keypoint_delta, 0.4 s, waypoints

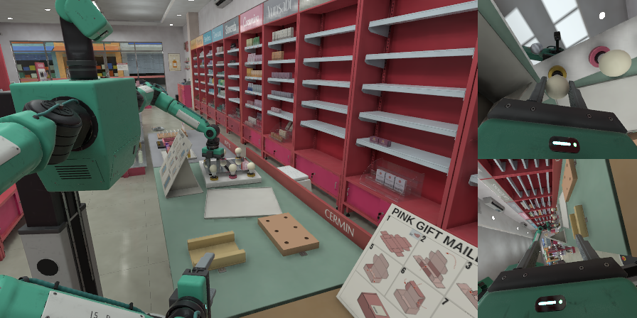R -72 435 524, 18 16 97, 1 99 -16, 74. L -145 526 1466, 0 100 0, 93 0 -38, 44. Base. Camera 618, -1 30 95, 100 2 0

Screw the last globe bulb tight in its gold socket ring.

R500500500499500500499500500 L500500501459500466541500530 B500500500
